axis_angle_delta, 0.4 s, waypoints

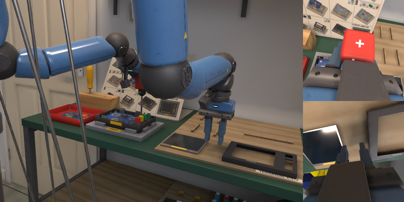R 478 -258 49, 0 0 -100, 0 -100 0, 30. L 574 42 187, 83 0 -56, -1 -100 -1, 46. Base. Camera -306 -431 357, 87 43 -25, 46 -89 4

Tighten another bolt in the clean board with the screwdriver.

right position: 0.0 0.0 0.0; rotation: -0.58 -0.39 -0.71 0.1
left position: -2.5 -0.1 2.1; rotation: 0.01 0.04 -1.00 2.9; gripper: 3.6
base: 0.0 0.0 0.0
